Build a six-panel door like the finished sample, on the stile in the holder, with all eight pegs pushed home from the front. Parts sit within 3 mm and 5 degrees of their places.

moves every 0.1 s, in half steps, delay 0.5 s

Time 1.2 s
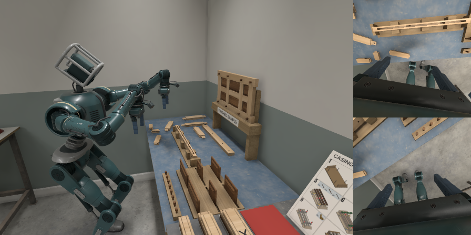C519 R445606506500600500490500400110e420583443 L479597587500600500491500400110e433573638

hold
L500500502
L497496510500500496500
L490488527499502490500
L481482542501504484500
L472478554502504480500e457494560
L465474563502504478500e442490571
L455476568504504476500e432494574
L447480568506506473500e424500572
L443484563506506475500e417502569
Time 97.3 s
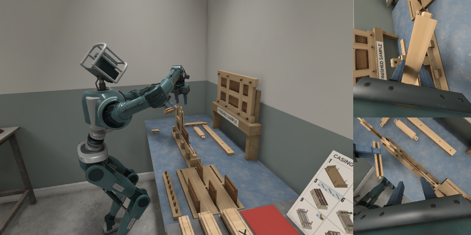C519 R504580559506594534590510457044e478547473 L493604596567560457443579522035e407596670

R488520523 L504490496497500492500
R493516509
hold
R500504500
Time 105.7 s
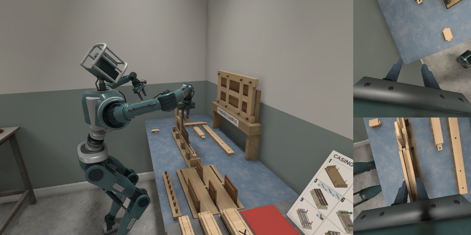C519 R511616572493595530598500522021e488562485 L424604688532591528460539417050e338581681

R500514504
R500512502
R500510502
R498510500
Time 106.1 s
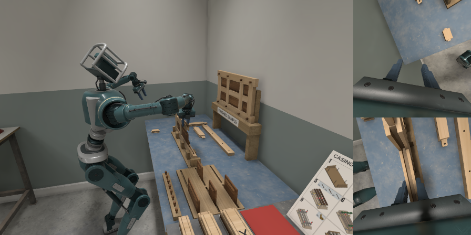C519 R511630572493595530598500522021e490567485 L425604688532591528460539417050e338581681

hold
R500502500
hold
R500502500
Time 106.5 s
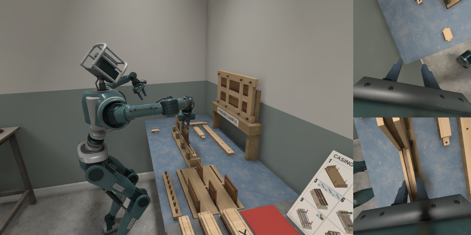C519 R511633572493595530598500522021e490569486 L424604688532591528460539417050e337581681

R500502500500500500514
R500502500500500500504
R500500500500500500511
hold
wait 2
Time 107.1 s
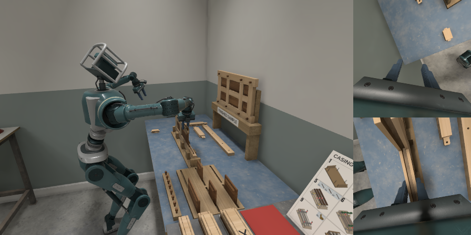C519 R510634573493595530598500522021e490569486 L424604688532591528460539417050e337581681

hold
hold
R501482492
R503464484
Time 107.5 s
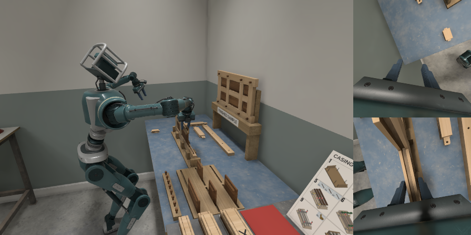C519 R510634572493595530598500522036e490569486 L424604688532591528460539417050e337581681

R504450480
R504444480
R503428488e489470489
R502412496e490462499
R500404500e490460503
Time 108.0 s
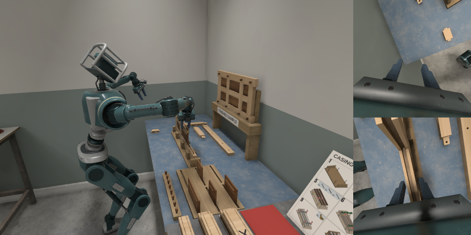C519 R511630571493595530598500522036e489568484 L424604688532591528460539417050e337581681

R500402500
R500404500
R498410500
R498442500
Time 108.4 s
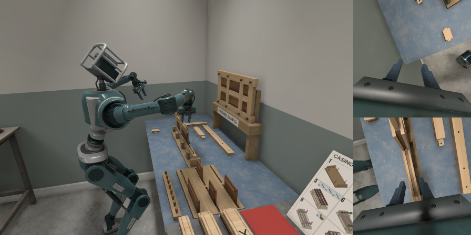C519 R511615568493595530598500522036e487562481 L424604688532591528460539417050e338581681

hold
hold
hold
hold
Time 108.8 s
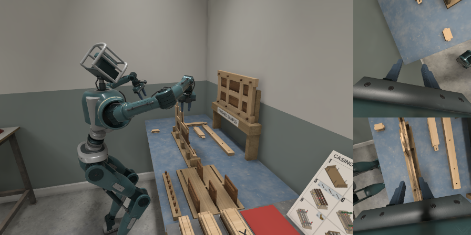C519 R511595568493595530598500522036e486555483 L424604688532591528460539417050e337581681

B501500501
B507502510
B518505527
B530510545
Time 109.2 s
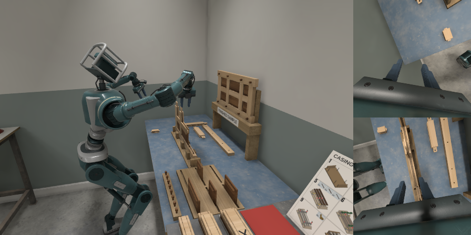C519 R511593568493595530598500522036e485555484 L424604688532591528460539417050e337581681

R502502506 B538513558
B541514562
B539512558
B532510547
L500500498 B520506531
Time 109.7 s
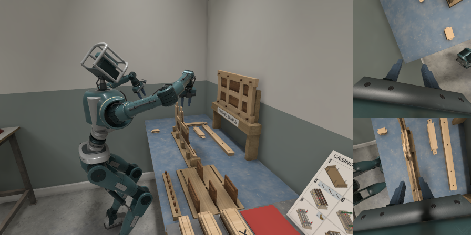C519 R514592577492595530596500527036e495555496 L421603693530591530464540415050e333581683

hold
hold
hold
hold
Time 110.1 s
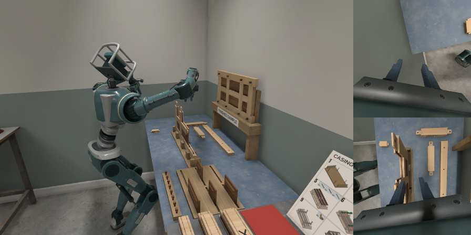C519 R519593614486595528590501543036e514555529 L408604711525591534479539410050e324581686

hold
hold
hold
hold
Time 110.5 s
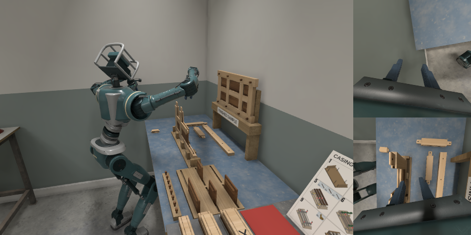C519 R519593621485595527589500546036e516555533 L405604714524591535483540410050e322581686

R510524503504504502531
R521550506508506501500
R533578509512510503500
R539592513514512505500
R543602511514512505500e511548483
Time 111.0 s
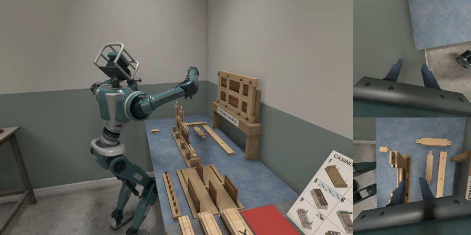C519 R519593621485595527589500546036e516555533 L405604714523591535483539410050e322581686

R543602511516512505500e509548487
R543602513516512505500e507550489
R543602513516512505500e505550494
R543602513516512505500
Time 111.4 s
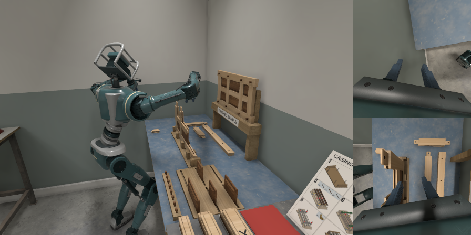C519 R524605623485593534591499541058e518563530 L405604714524591535483539410050e322581686

R543602511516512505500
R543600513515512507500
R539598511515510507500
R527584508510508503500e499548516
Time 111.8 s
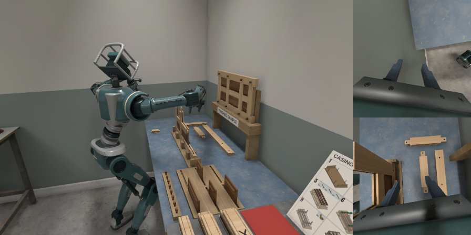C519 R533626625485588546594499533067e520573528 L405604714523591535483539410050e322581686

R512566503506504502500e499532514
R504540504504502500500
R502524500
R500508502
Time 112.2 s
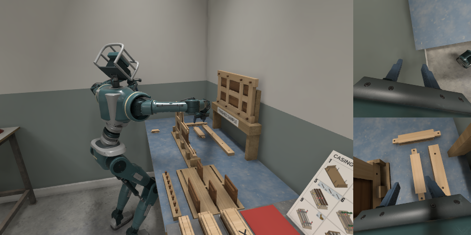C519 R542648628485582556597500525067e520586530 L405604714523591535483539410050e322581686

R500504500
hold
R500500500
hold
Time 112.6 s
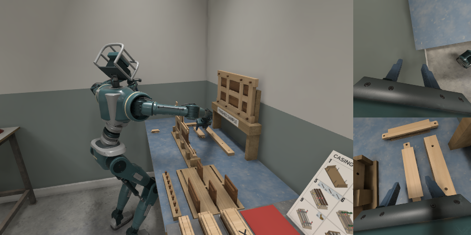C519 R544660628486579560597500523067e520591532 L405604714523591535483539410050e322581686

hold
R498512498
R496528496498500502500
R496542498
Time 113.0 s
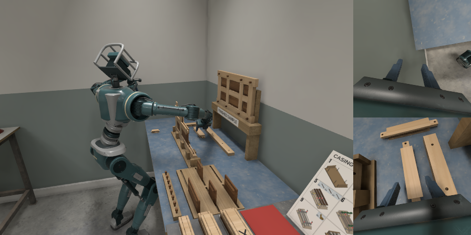C519 R544661628486579560597500522067e520592532 L405604714523591535483539410050e322581686

R498546500500500500489
R500538500
R500524498
R500510500
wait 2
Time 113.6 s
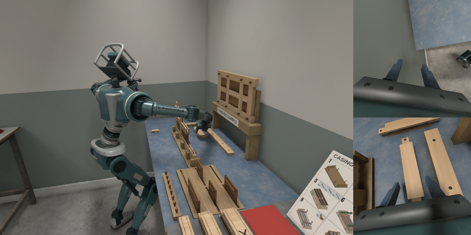C519 R544667628485579559597501523067e519596534 L405604714523591535483539410050e322581686

R500500500500500500460
R500500500500500500460
R500500500500500500460
R500500500500500500460
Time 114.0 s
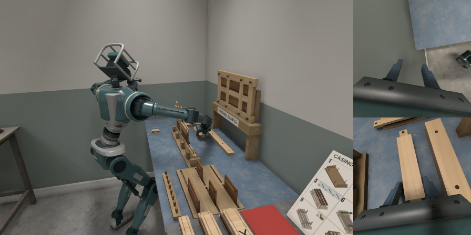C519 R544672628486579560597501522056e519598534 L405604714523591535483539410050e322581686

R500498500500498500490
R500484500500498500490
R500468500500500500490
R500448500e505466490
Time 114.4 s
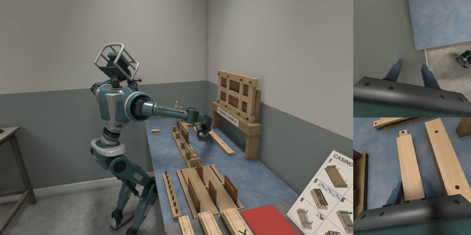C519 R544672628486579560597500522045e519598534 L405604714523591535483539410050e322581686

R500440500
R502450500
R500472500
R500486500
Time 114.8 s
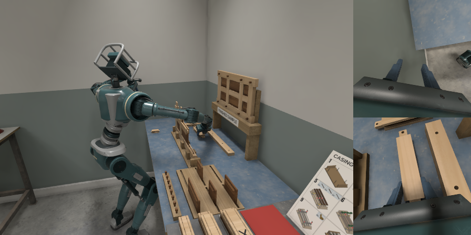C519 R544669628486579559597500523045e519596534 L405604714523591535483539410050e322581686

hold
hold
R500500500
hold
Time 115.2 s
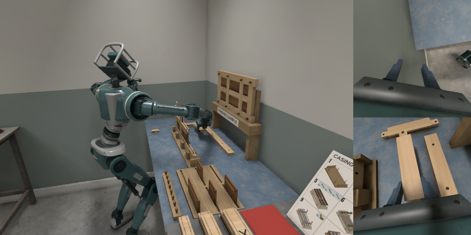C519 R544659628486579559597500523045e520590532 L405604714523591535483539410050e322581686

R500498500
R500488500
R500452500
R500414500
R500394500e503450486
R498392500e499448486
R498392500e499456492
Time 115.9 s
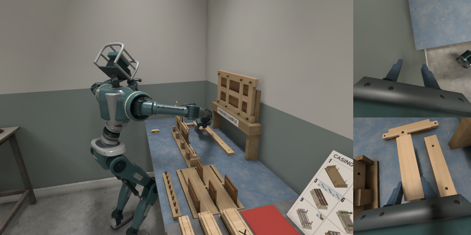C519 R544658628486579559597500523045e520590531 L405604714523591535483539410050e322581686

R498400500e497464492
R500438500e498478494
R500476500
hold
